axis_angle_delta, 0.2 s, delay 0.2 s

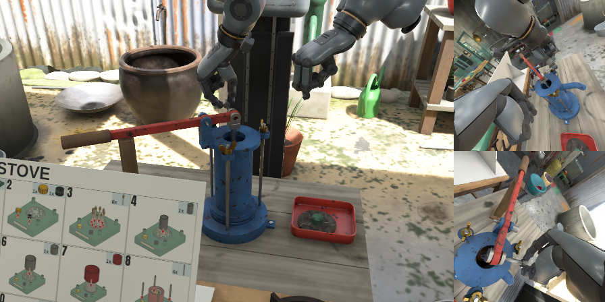R 452 -29 299, -22 28 -93, 3 -95 -30, 1, tips 17 35 124, 25 59 125, 6 45 64, -14 42 56. L 507 153 348, 2 0 -100, -47 88 -1, 0, tips 23 -43 81, 24 -48 124, 6 -44 75, -13 -40 67. Base. Camera 1312 126 685, -85 -15 -51, -17 98 0

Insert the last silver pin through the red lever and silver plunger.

right position: 1.0 0.5 0.0; rotation: -0.87 -0.48 0.12 0.2; gripper: 0.0; thumb: 0.5 1.9 -0.7; index: -0.2 -2.0 -0.9; middle: 0.0 0.0 0.0; ring: 0.0 0.0 0.0
left position: 0.0 0.0 0.0; thumb: 0.0 -0.1 0.0; index: 0.0 0.0 0.0; middle: 0.0 0.0 0.0; ring: 0.0 0.0 0.0
base: 0.0 0.0 0.0
